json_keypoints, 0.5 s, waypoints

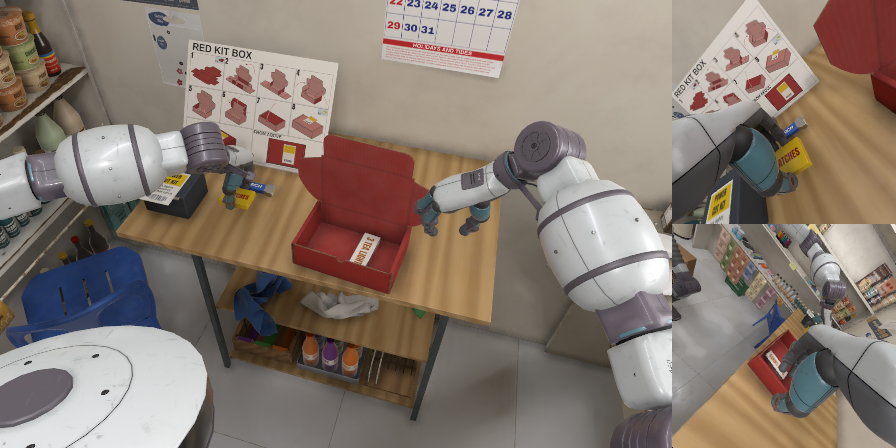R 780 -287 1020, 23 4 -97, -17 99 0, 40, tips 21 27 154, 30 88 155, 6 88 155. L 870 219 891, 0 14 -99, -100 -2 0, 49, tips 21 -22 153, 30 -90 155, 6 -91 154. Base. Camera 75 -253 1720, 67 18 -72, 28 -96 2
{"right": {"points": [752.9, -291.6, 1136.7, 785.0, -317.0, 1020.0, 775.0, -257.6, 1019.8], "thumb": [21.1, 27.5, 153.7], "index": [30.1, 88.1, 154.8], "middle": [5.7, 88.1, 154.6]}, "left": {"points": [870.5, 201.3, 1010.1, 835.7, 217.9, 891.4, 904.5, 219.2, 891.3], "thumb": [21.3, -21.7, 153.4], "index": [30.0, -90.4, 154.7], "middle": [5.8, -91.3, 154.3]}, "base": [0.0, 0.0, 0.000]}

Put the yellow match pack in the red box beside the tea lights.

{"right": {"points": [753.6, -291.3, 1137.1, 785.8, -316.7, 1020.4, 775.8, -257.3, 1020.2], "thumb": [21.1, 26.2, 152.4], "index": [30.2, 88.0, 154.8], "middle": [5.8, 88.3, 154.9]}, "left": {"points": [853.4, 172.4, 1055.1, 832.0, 196.7, 936.4, 884.0, 181.2, 936.3], "thumb": [22.3, -32.0, 152.1], "index": [29.8, -82.5, 153.5], "middle": [5.6, -87.5, 153.4]}, "base": [0.2, 0.0, 0.000]}
